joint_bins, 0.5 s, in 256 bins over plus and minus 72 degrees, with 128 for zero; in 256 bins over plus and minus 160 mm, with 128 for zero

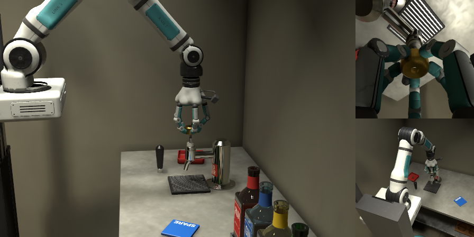R joints 4 34 104 0 42 -169, 589 -33 213, 0 0 -100, -97 24 0, 35, tips 0 -24 146, 22 -7 146, 16 21 146, -16 22 146, -25 -8 145. Torso joints 786. Camera 264 -1392 623, 19 95 -26, 98 -20 0

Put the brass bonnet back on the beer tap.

128 130 128 128 126 128 33 128 128 128 128 128 128 127 129 128 128 128 128 128 128 128 128
